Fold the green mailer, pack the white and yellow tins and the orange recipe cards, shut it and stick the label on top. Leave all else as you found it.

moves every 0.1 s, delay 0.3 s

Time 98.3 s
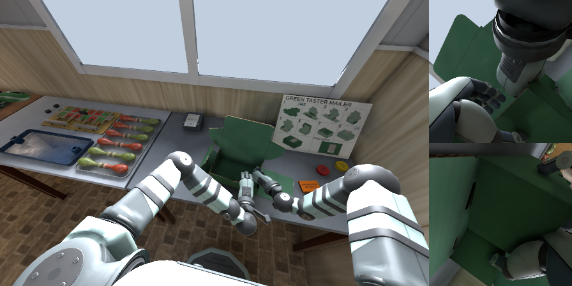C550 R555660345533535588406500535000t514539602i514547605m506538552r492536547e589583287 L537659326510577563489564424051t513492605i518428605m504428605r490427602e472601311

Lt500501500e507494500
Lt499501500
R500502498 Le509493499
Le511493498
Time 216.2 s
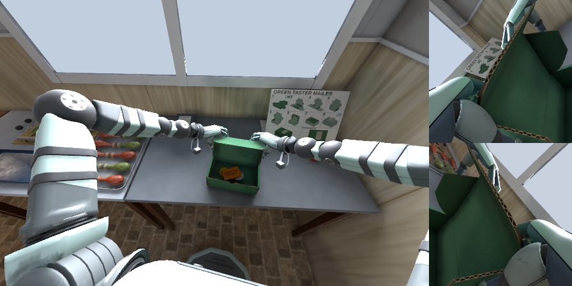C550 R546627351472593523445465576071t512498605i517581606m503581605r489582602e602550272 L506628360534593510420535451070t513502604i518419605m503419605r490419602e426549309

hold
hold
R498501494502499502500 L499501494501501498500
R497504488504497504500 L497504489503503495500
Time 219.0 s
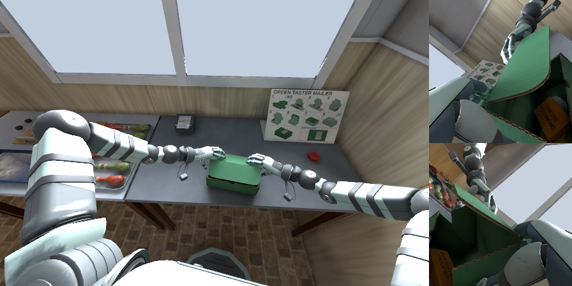C550 R543641336442574535438432541067t513500605i517580605m503579605r489576602e611576270 L500641342543589513417545468081t513510603i518412605m503412606r490411602e416559309

Rt500501500i500497500 L502493496493492514500
Rt499500500 L503493497492492515500
Rm500501500 L504492498491492514500
Ri500498500 L504492498490492514500
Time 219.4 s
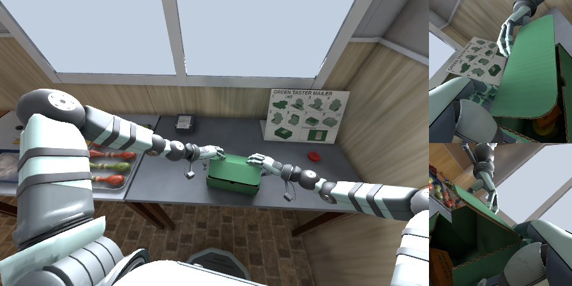C550 R543641336442574535438432541067t513500605i517580605m503578605r489575602e611576270 L500638340523597509415524453081t513509604i518412605m503412606r490411602e423546307

R502498503500500499500t500501500 L504493498489492513500
R511492514500500495500t501500500 L503494498488490511500
R517488526499499491500 L503494498488488508500
R513493533498498487500t500499500i500502500m500502500r500508500 L503497497488486505500
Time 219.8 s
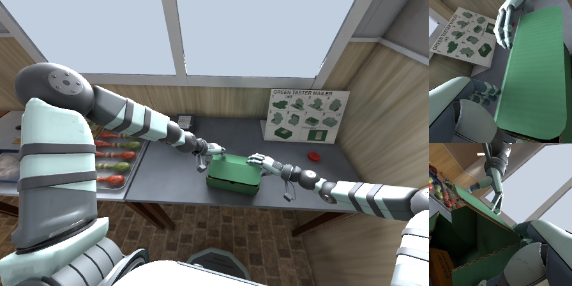C550 R543641336442574535438432541069t512498605i517580605m503579605r489574602e611576270 L501635339500600497419499442081t513509604i518412604m503412606r490411602e437534305

R506499537497498484500 L503498497490485502500i500501501
R499502536497497484500 L502499497492484499500e501505504
R492504534497496484500r500502500 L501499496493482497500i501502501
R482509529496495484500t500501500 L501500496495482496500
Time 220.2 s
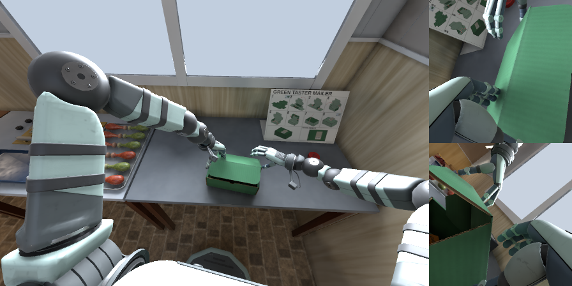C550 R549639348453583532428444541070t513498605i517580605m503580605r489577602e605569276 L502633338491597476434476429081t513509604i517411604m503412606r490411602e447531303

R473512525495494485500 L502500495496482495500
R467514522495493485500 L502500495497482495500
R462515520496492486500 L502499497498484495500
R458518517496492488500 L501500498499491497500
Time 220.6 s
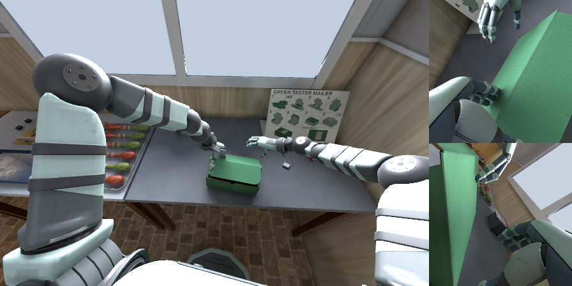C550 R547641360470592525416462538071t513497605i517581605m503581605r489581602e594568284 L504632337501594467451472417081t513509604i518412605m503411605r490411602e446532304

R457519513496494490500 Li499499500
R456520508498497494500
R462518504500499498500 Lm499502500
R479510500 L500499498
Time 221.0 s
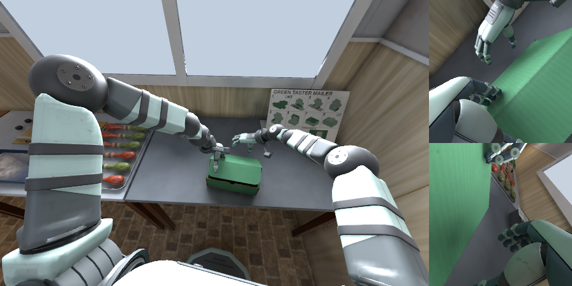C550 R532649369488598515406483530070t513498605i517581605m503581605r489581602e573575294 L506632335515593466468472409081t513509604i518413605m504410605r490411602e444532304

R495502498 Lm499503500
hold
R501499497
hold
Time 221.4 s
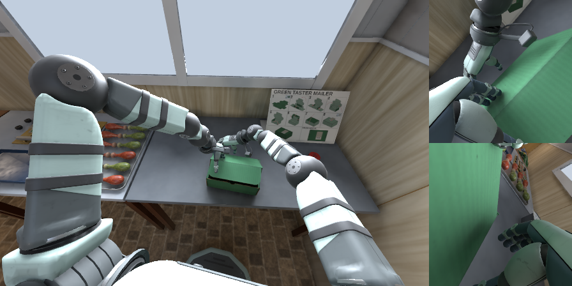C550 R517657372493599512404489527070t513498605i517581605m503581605r489581602e558586296 L506632335515593466468472410081t513509604i517413605m504411605r490411602e445532304

Lm500502501
R500498497
hold
R501498497
hold
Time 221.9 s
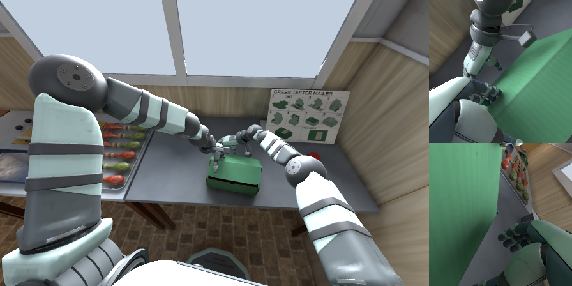C550 R516657372492599513404489527070t513498605i517581605m503581605r489581602e558586296 L506632335515593466468472410081t513509604i517413605m503412605r490411602e445532304

Lm501501500
R500499497 Lt499496501i501500500m501502500r500501500
R499500494 L501501498500499500500t499493501i500503500m500504500r500504500
R497500490500499499500 L501503498500497500500t500490501i500507500m500507500r500508500
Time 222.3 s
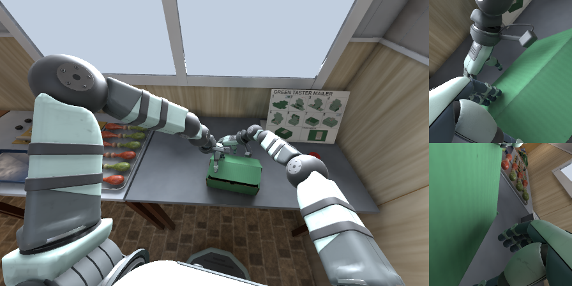C550 R517657372492599513404489527070t513498605i517581605m503581605r489581602e558586296 L505632335515593466468472409081t513509604i517413605m503412605r490411602e445532304

R496500487 L501504497501498500500t500489500i500508500m500510500r500510500
R496499487500499500500 L501504498503500500500t500489500i500507499m500512500r500511500
R498499490 L501503499505501499500t500490499i500507499m500512500r500511500
R500500495 L500503500505501499500t500501500i500509500m500513501r500511500
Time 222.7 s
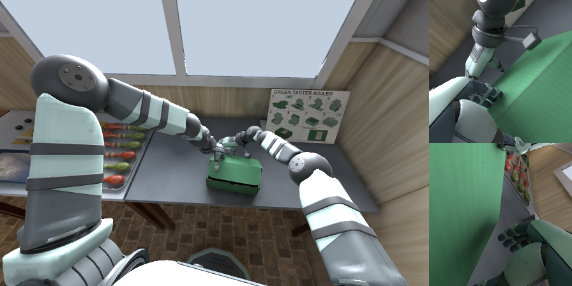C550 R515657370493599513404490527070t513498605i517581605m503581605r489581602e559583296 L506633335516593467470472409071t513501605i517419606m503416605r490417602e445532304

L500504499509501498500i500506500m500512500r500505500
L500506498515501497500t500490500i500502500m499500500r500501500
L499506497518501495500m500496500
L499505498519501494500t499486500i501500500m500495500r499500500
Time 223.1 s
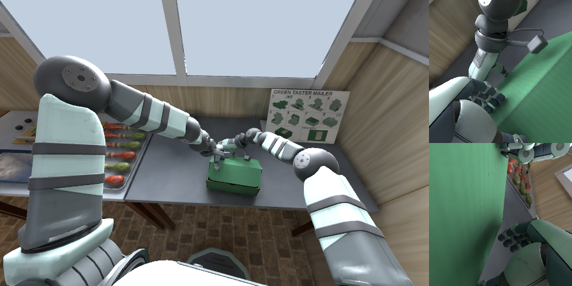C550 R515657367493599513404490526070t513498605i517581605m503581605r489581602e561579297 L506634336517595474469480407056t513496604i517429605m504427606r490430602e445533304

L500505500518501494500t500491499i500502500m501500500r500502500
L500506501517502495500t500493499
L501505502516502495500m500502500
hold
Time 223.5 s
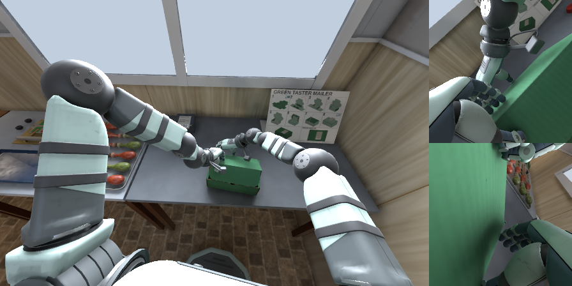C550 R515657367493599513404490526070t513498605i517581605m503581605r489581602e561579297 L506637336523597499467507406049t513489605i518430605m503426605r489430602e445535306

L500501501503500498500
Rt501500500
Rt502500500 L501500501501500500500
R500499498 L501500501
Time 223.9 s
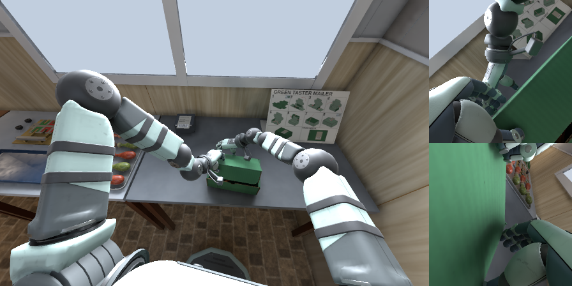C550 R515657367493599513404490526071t511498604i517581605m503581605r489581602e561580297 L506638337529595514465524409044t514486604i517432605m503428605r490432602e444540309

Rt503500500
L500499499500500500500
hold
Rt504500500 L501500500
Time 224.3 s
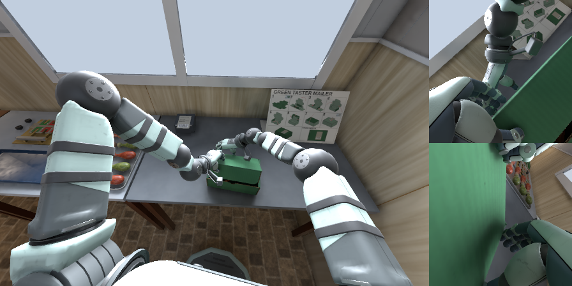C550 R515657367493599513404490526071t511498604i517581605m503581605r489581602e561580297 L506638337529595514465524409044t514486604i517432605m503428605r490432602e444540309

hold
hold
R501500499 L502501503505501498500
R501501499 L503502505510502496500
R500501499t504499500 L502503505512502495500
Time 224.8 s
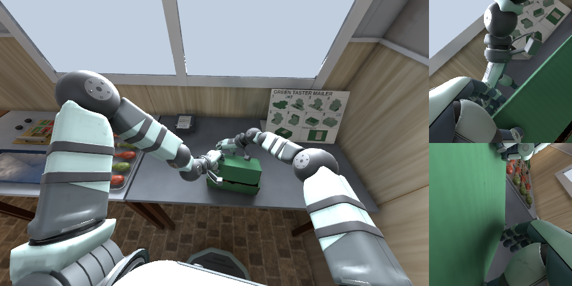C550 R515657367493599513404490526070t512498604i517581605m503581605r489581602e561580297 L506638336529595514465524409043t514485604i517432605m503428605r490432602e444540309

L501502504513502494500e487530512
L500501504510502496500e491527509
Rt504500501 L500502504507501497500e497521507
L501504500507502496500e501531508
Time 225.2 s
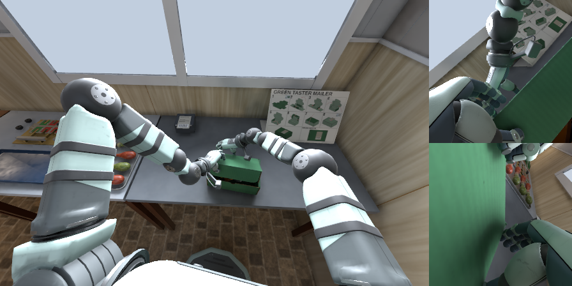C550 R515657368493599513404490526071t512498604i517581605m503581605r489581602e561580297 L507639338533591523464535414044t513486604i517432605m503428605r490432602e441546312

L501508497509502496500e500545512
L499511497510502495500e497558510
Rt505502500 L497513496511502494500e493567506
L496514495512502493500e482570496
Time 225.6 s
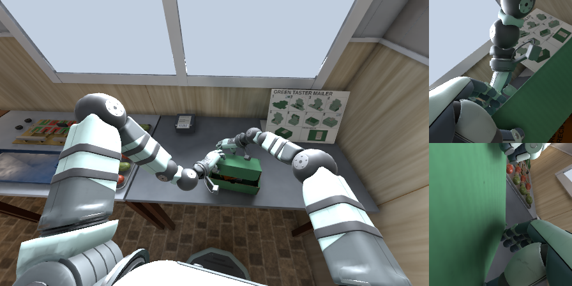C550 R515657368493599513404490526072t512496605i517581605m503581605r489581602e560580297 L507640338540585533464548420044t514486604i517432605m503428605r490432602e438561317

L496516496513502493500e471567487
L496513497511501495500t498496500i500505500m500503500r500502500e476551485
L497506500t498495500r500504500e489523491
Lr500501500
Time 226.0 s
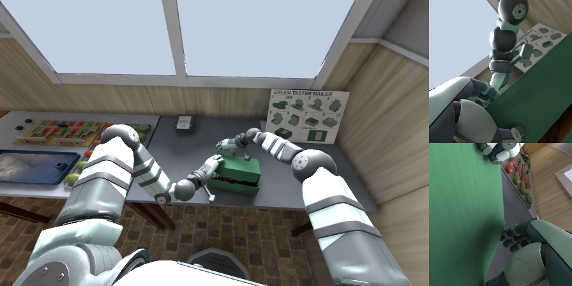C550 R515658368493599513404490526071t513497604i517581605m503581605r489581602e560581297 L507645336547578542465560428043t515485604i518431605m503428605r490432602e434583317

Rt504501501 Lr500501500
L500500501501500500500r500501500
hold
Rt503502500 L500500500497499502500t499498500i500502500r500501500
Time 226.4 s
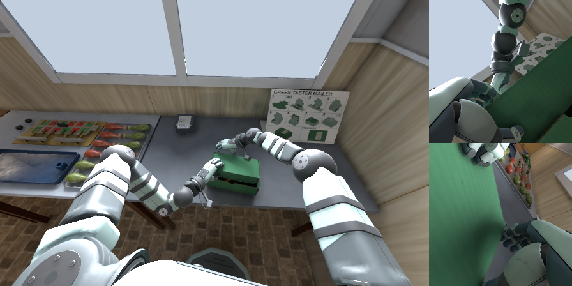C550 R515657368493599513404490526071t513498604i517581605m503581605r489581602e561581297 L506648335551571548467568434040t515484604i518432605m503430606r490433602e428596313

L500498499491497505500t500500499i500499500r500499500e491485501
L501497498486496508500t500501500m500499500e488472502
L501498496484497509500i500499500r500499500
L500500495484498509500t500498500i500499500m500499500r500499500e498446504
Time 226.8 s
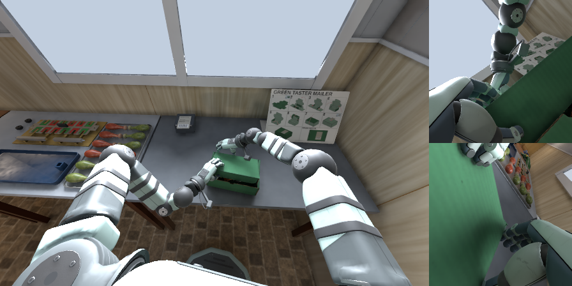C550 R515657368493599513404490526071t513497605i517581605m503581605r489581602e560580297 L506648335550574545466565431041t514484604i518432606m503430606r490433602e426593313

Rt502502500 L499504494486499509500t500498500m500499500e499452501
L498507494489499507500t500502500i500496500m500496500r500496500e499470499
L496510493493500505500t499510500i500491500m500492500r500492500e501488499
L496513493t498514500i500488499m500488499r500489499
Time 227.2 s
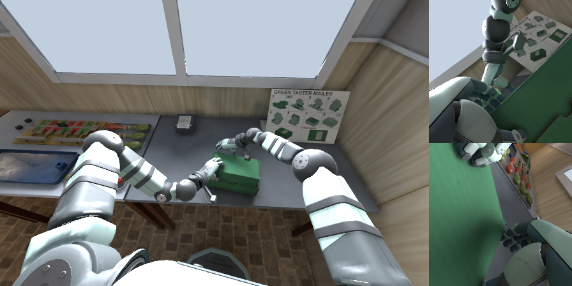C550 R515657368493599512404490526071t514498604i517581605m503581605r489581602e561580296 L506648333538588529463543418046t515487604i518430605m503427605r490429602e425574314

Rt501499500 L497516494t498512500i500491500m500489499r500489499
Rt501499501 L499517495501501499500i500497500m500492499r500491499
L500514496503501498500
L499512497504501499500r500498500
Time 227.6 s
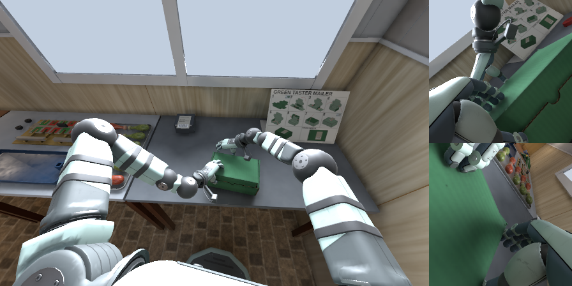C550 R515657368493599513404490526069t513499604i517581605m503581605r489581602e560580297 L505651331533592522461535415062t514495604i518422605m504419605r490422602e425572314

L499510498503501499500m499501501r500500501
R507489500501501501500t502501500 L499507499502500499500i500502500m499502501r500502501
R519471503500503501500 Li500503500m499504501r499503501
R530463497500507501500 L499492497m499505501r499504501
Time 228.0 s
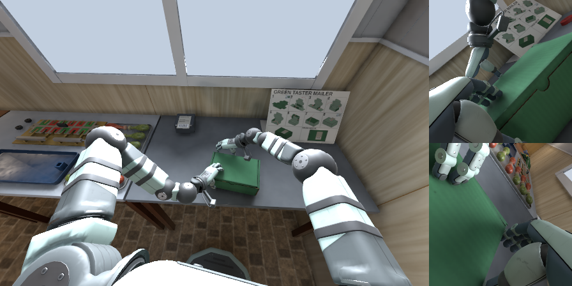C550 R515658367493599513404490526071t512497605i517581605m503581605r489581602e561580296 L504657330535590525461539417075t512502604i518417605m504411604r490413601e428581315

R536471483500512502500t499499499 L498475494m499505501r499504501
R538480471500515503500 L492464494501502502500m500504500r500504500
R539485463500517504500 L481464499502504505500
R538489460499518504500t499500500 L470471504502505507500m501503500
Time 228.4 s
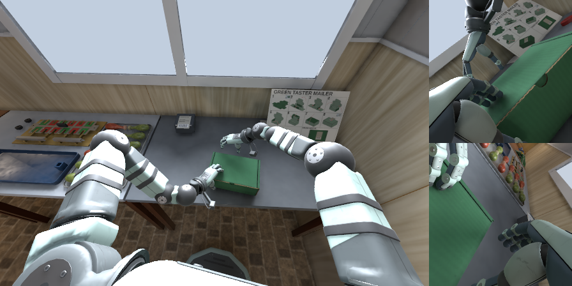C550 R522648367493599513406489531070t514498605i517581605m503581605r489581602e567570295 L504657330536590526461540417073t512502604i518419605m503413605r489415602e428582315

R537491460499518504500 L464478507502505508500i500499500
R537491460499518504500 L462481509502505509500
R537491461499518504500 L462482510503506509500m500501500
R537491461499518504500 L469485508502505508500
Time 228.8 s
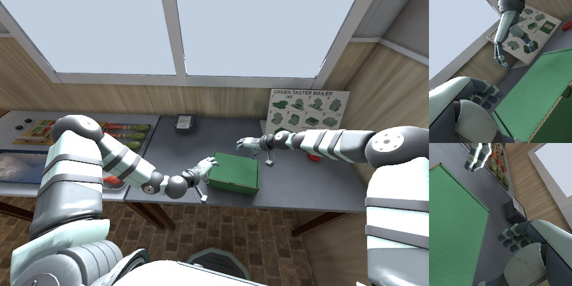C550 R539641354491598515417484553071t513498604i517581605m503581605r489581602e583552286 L496643330531591527455539420071t512502604i518420605m503417605r489419602e417564310

R538491460499518503500 L484492504
R530493468499514503500
R515497484499507502500
hold
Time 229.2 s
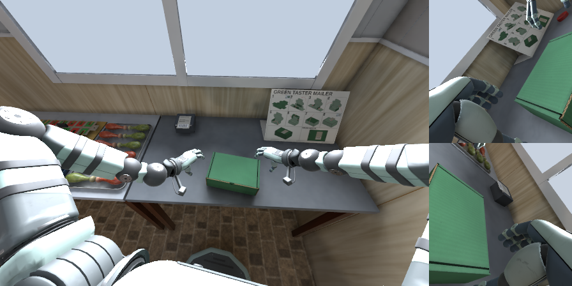C550 R555637338489598517436480574071t513498604i517581605m503581605r489581602e599543271 L480635335522594528444535425070t512502604i518419605m504419605r489419602e404550297

R499500500
hold
hold
L500498498
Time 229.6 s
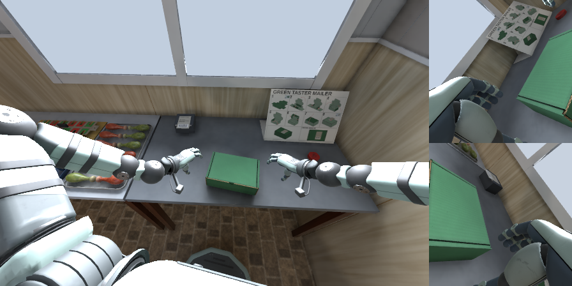C550 R563635330488598518448479582071t513498604i517581605m503581605r489581602e605540263 L479635335521594528443534425070t512502604i518419605m504419605r489419602e404549297

L500498498
hold
hold
R504500494499501500500t500502500i500498500m500499500r500498500 L492505519507497497500t500498500i500503500m500501500r500502500
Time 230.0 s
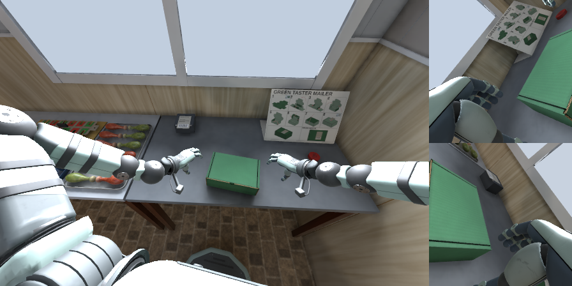C550 R563635329489598518447479582071t513498604i517581605m503581605r489581602e605540262 L479635335521594528443535425070t512502604i518419605m504419605r489419602e404548296

R508500488499502499500t500505500i500494500m500495500r500494500 L483511540513494494500t500495500i500506500m500505500r500505500
R508501487499502499500t500506500 L478514547515492492500t500491500i500509500m500508500r500508500
R509501488499502499500t500505500i500494500m500495500r500494500 L477513547516492492500t500489500i500510500m500511500r500510500
R510501487498502499500t500505500i500494500m500495500r500494500 L478514547516492493500t500489500i500506500m500511500r500511500
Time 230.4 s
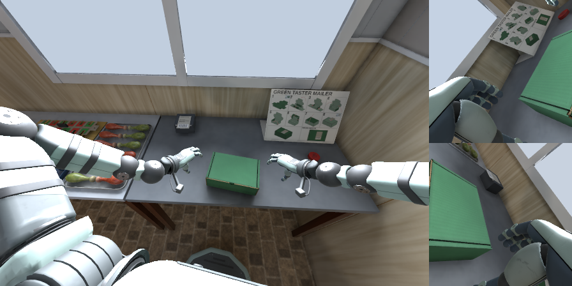C550 R564635329489598517448479583070t513498604i517580605m503581605r489581602e605540262 L478635339522592532445539426070t512502604i518419605m504419605r489419602e402552297

R510501486t500505500i500494500m500495500r500494500 L480514546515492493500t500496500i500506500m500505500r500505500
R510501486499502499500t500505500i500494500m500495500r500495500 L481514547515492492500t500496500i500505500m500504500r500504500
R510501487499502499500t500505500i500495500m500495500r500495500 L481513547516492492500t500492499i500506500
R509501487498502499500t500505500i500495500m500495500r500495500 L480513546515492492500t500501500i500501500
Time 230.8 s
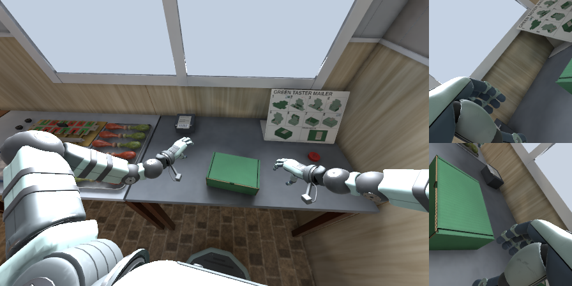C550 R568636323491598516450482585057t513504604i517573605m503575605r489574602e608539257 L469641361527580554459560431048t513491604i518430605m504430605r489430602e402570301

R509501487t500505500i500495500m500495500r500495500 L481513544515492492500t500498500i500502500m500502500
R508500489499501500500t500504500i500495500m500495500r500495500 L485511537513493493500t500502500i500499500m500501500e524547501
R506500491499501500500t500504500i500496500m500495500r500495500 L488509531510494495500e521543497
R506500491499502499500t500504500i500495500m500495500r500495500 L488508528509495496500e526541496
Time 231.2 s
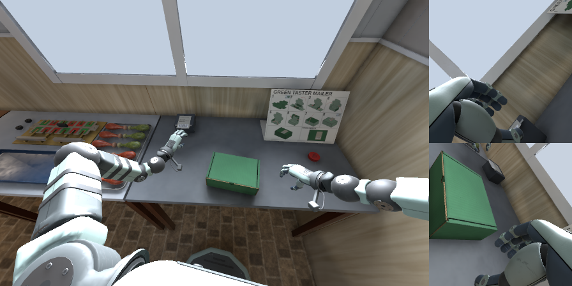C550 R573637317493599514453485587043t513511604i517565605m503568605r489567602e610538252 L458648385527560575476580445039t513486604i518435605m504434605r489434602e413592308

R504500493t500504500i500496500m500495500r500495500 L491505521507496496500
Rt500504500i500496500m500495500r500496500 L496502509
Rt500504500i500496500m500495500r500496500 L499499502
Rt500504500i500496500m500495500r500496500
